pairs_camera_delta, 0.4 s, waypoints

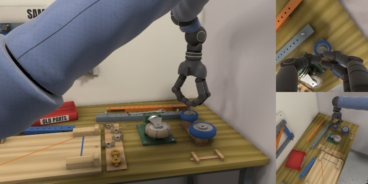R 200 49 947, -3 96 28, 78 20 -59, 0, tips 0 -13 158, 15 12 160, -15 7 159. Base. Camera 434, -2 -95 -30

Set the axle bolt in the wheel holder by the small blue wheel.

position x=+0 y=+15 z=+5 rotation rx=+0.1 ry=+0.0 rz=+0.0 grip=-1 thumb thumb_x=+0 thumb_y=+3 thumb_z=-1 index index_x=+0 index_y=-4 index_z=-2 middle middle_x=+0 middle_y=+0 middle_z=+0 | base forward=+0 left=+0 turn_left=+0.0
